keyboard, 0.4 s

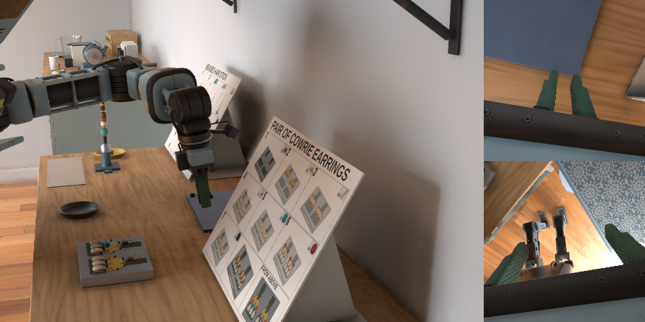R -459 278 1005, 0 100 0, -25 0 -97, 110. L -88 465 1433, 11 99 3, 24 0 -97, 20. Base. Camera 530, 0 26 97, 100 2 0

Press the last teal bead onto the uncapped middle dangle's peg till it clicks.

L> d83 f4 w71 i1 l3
